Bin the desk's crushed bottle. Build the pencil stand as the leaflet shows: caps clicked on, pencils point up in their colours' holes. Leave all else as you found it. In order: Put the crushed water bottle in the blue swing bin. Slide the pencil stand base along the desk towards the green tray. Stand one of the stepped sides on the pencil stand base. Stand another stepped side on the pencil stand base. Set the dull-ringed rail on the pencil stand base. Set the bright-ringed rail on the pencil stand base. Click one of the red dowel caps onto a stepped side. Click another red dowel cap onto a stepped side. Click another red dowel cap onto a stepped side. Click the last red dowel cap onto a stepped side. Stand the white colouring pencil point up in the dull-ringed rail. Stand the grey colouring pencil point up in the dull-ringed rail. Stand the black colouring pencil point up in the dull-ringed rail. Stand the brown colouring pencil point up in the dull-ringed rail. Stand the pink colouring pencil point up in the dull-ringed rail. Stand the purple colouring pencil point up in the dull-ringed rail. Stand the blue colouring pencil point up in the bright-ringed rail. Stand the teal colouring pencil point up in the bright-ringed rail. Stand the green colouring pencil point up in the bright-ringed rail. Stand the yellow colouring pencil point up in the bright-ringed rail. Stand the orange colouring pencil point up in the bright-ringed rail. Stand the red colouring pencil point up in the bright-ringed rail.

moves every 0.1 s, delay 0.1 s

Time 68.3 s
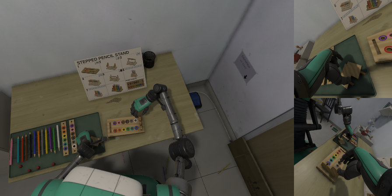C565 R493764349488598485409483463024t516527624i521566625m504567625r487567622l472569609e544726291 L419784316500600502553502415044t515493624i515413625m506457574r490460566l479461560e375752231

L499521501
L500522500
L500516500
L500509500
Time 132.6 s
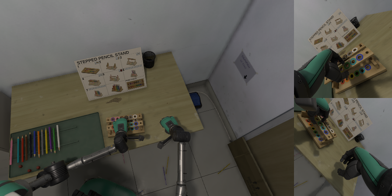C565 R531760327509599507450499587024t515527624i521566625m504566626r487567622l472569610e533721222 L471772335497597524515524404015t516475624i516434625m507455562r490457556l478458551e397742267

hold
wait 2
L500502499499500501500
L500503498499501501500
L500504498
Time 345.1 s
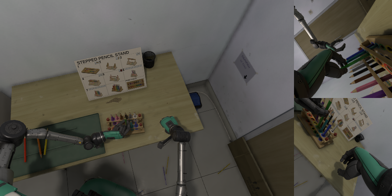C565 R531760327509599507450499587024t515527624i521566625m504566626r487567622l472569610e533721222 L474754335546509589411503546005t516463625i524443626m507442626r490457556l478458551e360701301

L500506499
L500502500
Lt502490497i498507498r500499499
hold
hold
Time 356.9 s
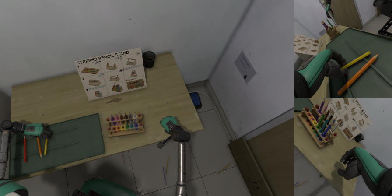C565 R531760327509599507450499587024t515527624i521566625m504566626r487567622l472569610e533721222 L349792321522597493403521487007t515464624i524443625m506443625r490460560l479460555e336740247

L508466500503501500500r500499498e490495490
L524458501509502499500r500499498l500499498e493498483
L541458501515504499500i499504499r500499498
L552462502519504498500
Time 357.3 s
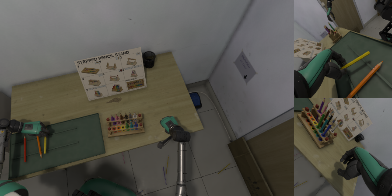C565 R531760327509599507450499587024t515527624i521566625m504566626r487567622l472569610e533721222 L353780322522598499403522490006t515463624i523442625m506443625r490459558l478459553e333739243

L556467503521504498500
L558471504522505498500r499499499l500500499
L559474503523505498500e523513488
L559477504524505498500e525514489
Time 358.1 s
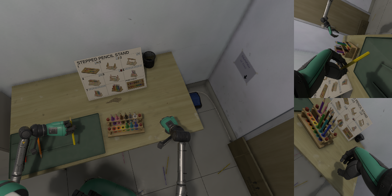C565 R531760327509599507450499587024t515527624i521566625m504566626r487567622l472569610e533721222 L401756327529579554404523518006t515463624i523442625m506443625r490457556l478459551e349749231

L561484505525505498500e519507499
L562486506525505498500e511504505
L562489506524506498500e513504508
L562493506525506498500t500493498i500505498e512502513
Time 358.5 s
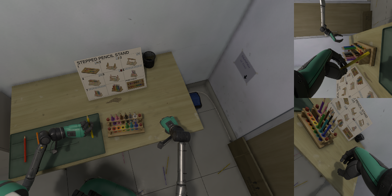C565 R531760326509599507450499587024t515527624i521566625m504566626r487567622l472569610e533721222 L428748329535555576406516532006t515463624i523442625m506443625r490457556l478459551e356751232

L564497506525505498500e511502517
L564502506525505499500e514502520
L558506506523505499500e517502521
L542513505517504499500e510500517
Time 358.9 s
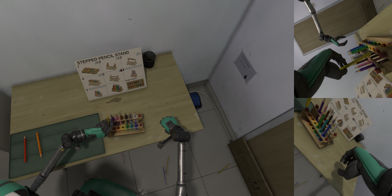C565 R531760327509599507450499587024t515527624i521566625m504566626r487567622l472569610e533721222 L458744333543520588410503543006t515464624i524443625m506443625r490457556l478459551e365753240

L523519503510503500500e502498513
L508518502e497498507
L501512501e496499504
L500507500
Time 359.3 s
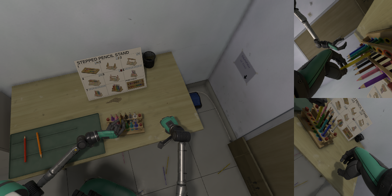C565 R531760327509599507450499587024t515527624i521566625m504566626r487567622l472569610e533721222 L467750334545509589411498546006t515464624i524443625m506443625r490457556l478459551e365752243

hold
hold
hold
hold
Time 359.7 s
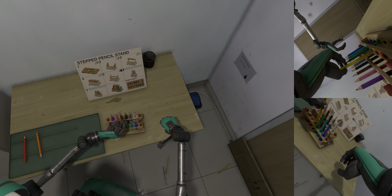C565 R531760327509599507450499587024t515527624i521566625m504566626r487567622l472569610e533721222 L467751334546509588411498546006t515464624i524443625m506443625r490457556l478459551e365752244

hold
L500502500499500499500
L500504500497500498500
L499506499497500499500
L499507499498500499500
L500507500
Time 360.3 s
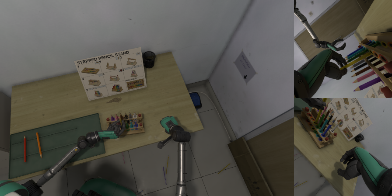C565 R531760327509599507450499587024t515527624i521566625m504566626r487567622l472569610e533721222 L467752334546511588411501546006t515464624i524443625m506443625r490457556l478459551e365752244

L500506500499500500500
L500504500
hold
hold
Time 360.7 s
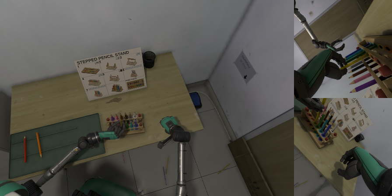C565 R531760327509599507450499587024t515527624i521566625m504566626r487567622l472569610e533721222 L467755334546512588411501546006t515464624i524443625m506443625r490457556l478459551e364752244

hold
hold
L500511500
L500522500
L500525500
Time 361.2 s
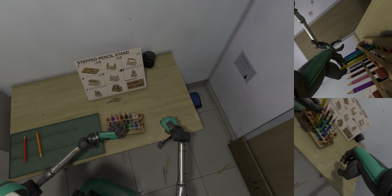C565 R531760327509599507450499587024t515527624i521566625m504566626r487567622l472569610e533721222 L467760334546512588411501546006t515464624i524443625m506443625r490457556l478459551e363752244

L500520500
L500514499
L500510499
L500506499
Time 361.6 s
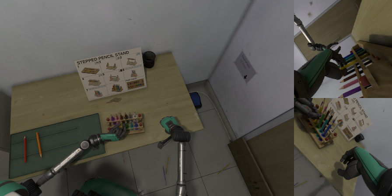C565 R531760327509599507450499587024t515527624i521566625m504566626r487567622l472569610e533721222 L467766334546512588411501546006t515464624i524443625m506443625r490457556l478459551e363752245

L500503500
hold
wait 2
Lt500497499i499502499m500502499
Lt499500500i500501500m500501500
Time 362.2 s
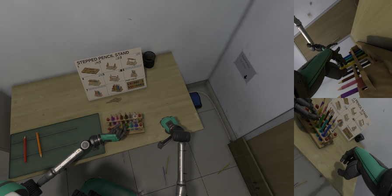C565 R531760327509599507450499587024t515527624i521566625m504566626r487567622l472569610e533721222 L467767334546512588411501546006t515464624i524443625m506443625r490457556l478459551e364752244

L499500499t500501500i500499500m500499500
Lt500501500i500498500m500498500
Lt500502500i500497500m500497500
Li500498500m500498500
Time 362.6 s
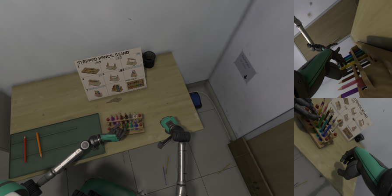C565 R531760327509599507450499587024t515527624i521566625m504566626r487567622l472569610e533721222 L467767333546512588411501546009t514465624i524442625m506441625r490457556l478459551e363752244

Lm500498500r500501502l500501501
Lt501501500i500499500l500501504
Li500499500r500502506l500501503
Li500499500r500501504l501501505
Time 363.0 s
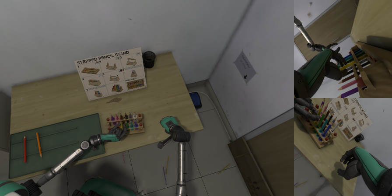C565 R531760327509599507450499587024t515527624i521566625m504566626r487567622l472569610e533721222 L467767333546512588411501546013t515467624i524439625m506439625r490459559l478460554e363752244

L498497495t500501500l501500503
L494491487r500500502l500500503
L490480481t500499500m500501500r500501504l501501503
L489465480500501501500t501494499i499502500m500503499r500500502l501501501
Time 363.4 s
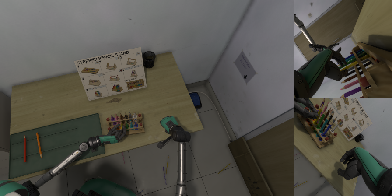C565 R531760327509599507450499587024t515527624i521566625m504566626r487567622l472569610e533721222 L465764329546512588411501546014t515468624i524439625m506439625r490460563l478460558e359751241

L484466483499504506500t500499500i500499500m500501500r500500503l501501502
L475482489496509516500t500496499i500502499m500502499r500499500l501500500
L468497494493513523500t500502501i500500501m500499501r500500502l500500501
L466503497492514525500t500502501i500500501r500500501
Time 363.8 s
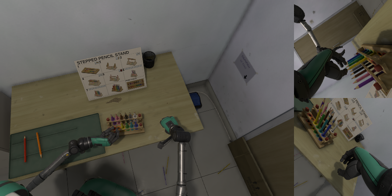C565 R531760326509599507450499587024t515527624i521566625m504566626r487567622l472569610e533721222 L457755323551522583416490554009t515464623i524440625m506441625r490459565l479461559e354750239

L467505498493515525500
L467506497493515526500
L466506497492516526500
L465506497492517525500
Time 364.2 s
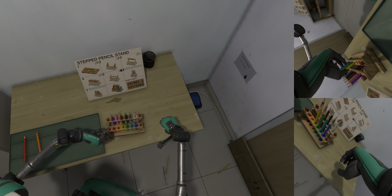C565 R531760327509599507450499587024t515527624i521566625m504566626r487567622l472569610e533721222 L442759321553553566441467574012t515467625i524439626m506440626r490460566l479461559e342741256

L463506497492517524500
L461507497491518523500
L459508496491519522500
L458508495490520522500
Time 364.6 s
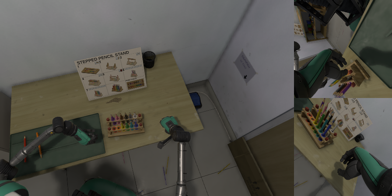C565 R531760327509599507450499587024t515527624i521566625m504566626r487567622l472569610e533721222 L428762319548573549469462587012t515467625i524439626m506440626r490460566l479461559e338734265

L457508495490520521500
L457509495490521520500e494476522
L456510495490521520500e490469523
L454510495489521520500e491467522
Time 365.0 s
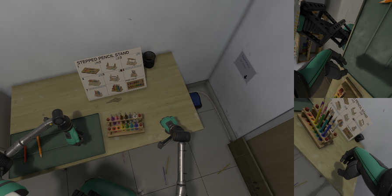C565 R531760327509599507450499587024t515527624i521566625m504566626r487567622l472569610e533721222 L409767316534590526507469595012t515467625i524439626m506440626r490460566l479461559e335726274

L454510494489521520500e494470519
L455510494489521519500e497474516
L454511494490521519500e498477513
L452512493491522518500e497479510
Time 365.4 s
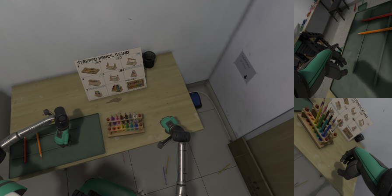C565 R531760327509599507450499587024t515527624i521566625m504566626r487567622l472569610e533721222 L387772313509600504546493589012t515467625i524439626m506440626r490460566l479461559e332711283

L449513491492524517500e493479506
L446514490494525515500e489477502
L443514489496526512500e484477495
L441514488497527509500
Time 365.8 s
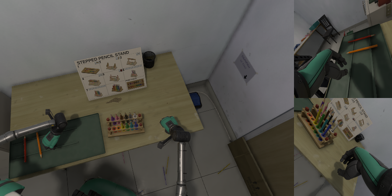C565 R531760327509599507450499587024t515527624i521566625m504566626r487567622l472569610e533721222 L363778309487599497574512567012t515467625i524439626m506440626r490460566l479461559e327701283

L447513489498525506500
L459510491499519504500
L473507494499513502500
L484504497499507501500
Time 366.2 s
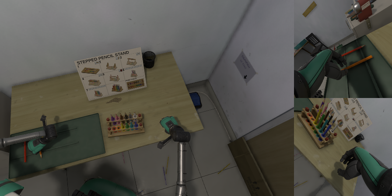C565 R531760326509599507450499587024t515527624i521566625m504566626r487567622l472569610e533721222 L345783306480598500589518542012t515467625i524439626m506440626r490460566l479461559e319697276

L492502499500504501500
L497500499
L499500499
hold
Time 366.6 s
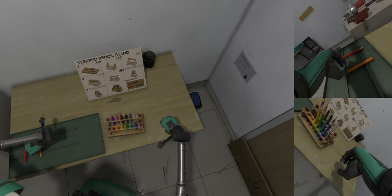C565 R531760327509599507450499587024t515527624i521566625m504566626r487567622l472569610e533721222 L342783305479598501590519539012t515467625i524439626m506440626r490460566l479461559e318696275

hold
hold
L500511501
L499520501
L499519500
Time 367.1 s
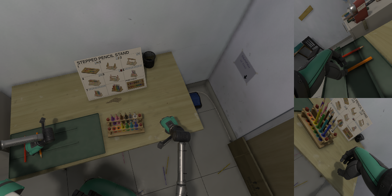C565 R531760327509599507450499587024t515527624i521566625m504566626r487567622l472569610e533721222 L342787306479598501590519539012t515467625i524439626m506440626r490460566l479461559e320698276

L500510500500499500500
L500505500
L500503500
L500503499
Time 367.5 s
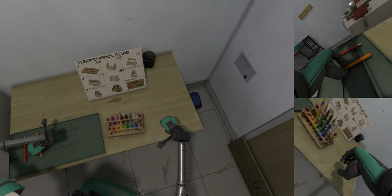C565 R531760327509599507450499587024t515527624i521566625m504566626r487567622l472569610e533721222 L342791306479598500590519540012t515467625i524439626m506440626r490460566l479461559e321700277

L500503500
L500502500
hold
Lt500497500i500504500m500504500
Lt500495500i500506500m500506500
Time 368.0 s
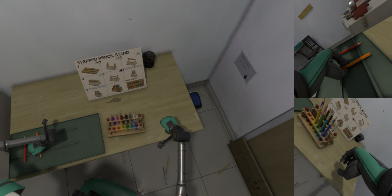C565 R531760327509599507450499587024t515527624i521566625m504566626r487567622l472569610e533721222 L342792306479598501590519540012t515466624i524439626m506440626r490460566l479461559e321700277

Lt500495500i500506500
Lt500499499m500502499
Lt500494498i499504498m500503498r500500499l500500499
Lt500493498r500500497l501500497
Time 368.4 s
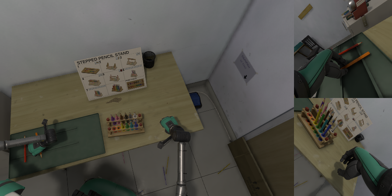C565 R531760327509599507450499587024t515527624i521566625m504566626r487567622l472569610e533721222 L342792306479598501590519540007t515465625i524443627m506443626r490460566l479461559e321700277

Lt500492498
Lt500493498r500500497
Lr500500497l500499498
hold
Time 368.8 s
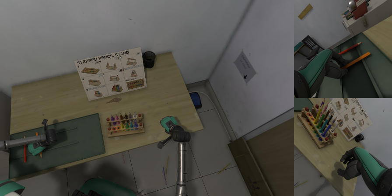C565 R531760327509599507450499587024t515527624i521566625m504566626r487567622l472569610e533721222 L342792306479598500590519540006t515464625i524443626m506443626r490460563l479461557e321700277

hold
L501484500t501492498i499505499m500504498r500499498l500499498
L504468501500498498500t501491497r500499497
L516460504501492492500i499505498m500505498l500499498
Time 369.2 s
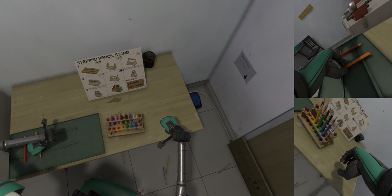C565 R531760327509599507450499587024t515527624i521566625m504566626r487567622l472569610e533721222 L343787306479598500590519540006t515464624i524443626m506443626r490459560l479460554e320699277

L529461508501486486500r500499497l500499498
L538465511501482481500
L542470512502480479500
L543474511502480478500r500499499l500500499
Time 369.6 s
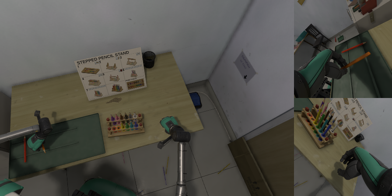C565 R531760327509599507450499587024t515527624i521566625m504566626r487567622l472569610e533721222 L358771310504600501579496561006t515464624i524443625m507443626r490458557l478458552e317692275

L543476511502479478500
L543479510501479477500
L544481511502479477500
L544484510502479477500
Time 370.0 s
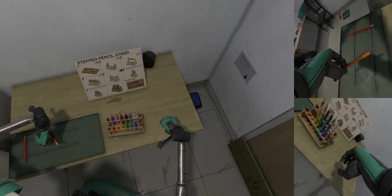C565 R531760327509599507450499587024t515527624i521566625m504566626r487567622l472569610e533721222 L375762313531595507557476579006t515464624i524443625m507443626r490457556l478458551e317690275

L545486510502480477500
L545487510502480477500
L545487510502479477500
L544488509501479477500
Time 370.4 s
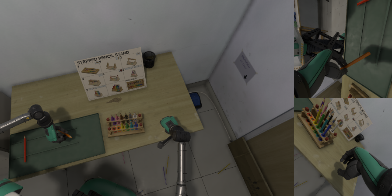C565 R531760327509599507450499587024t515527624i521566625m504566626r487567622l472569610e533721222 L397755318557578524517460590006t515464624i524443625m507443626r490457556l478458551e316689274

L545489509502479478500
L546489509502479478500
L546489509502480477500
L546490509502480477500
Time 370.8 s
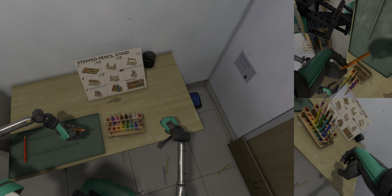C565 R531760327509599507450499587024t515527624i521566625m504566626r487567622l472569610e533721222 L414750322568561542482459589006t515464624i524443625m507443626r490457556l478458551e316690274

L547491509502479477500e505508505
L547493509502479477500e508512508
L547496509503479477500
L548499508502479477500t502491498
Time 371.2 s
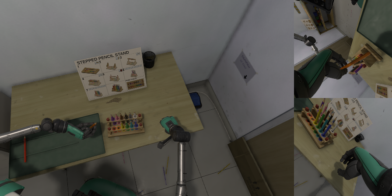C565 R531760327509599507450499587024t515527624i521566625m504566626r487567622l472569610e533721222 L436745327567534566441471575006t515464624i524443625m507443626r490457556l478458551e320696277

L549500509502479477500
L549501509502479477500e534520527
L547502508502480479500e539524525
L535509505502485485500e534528515
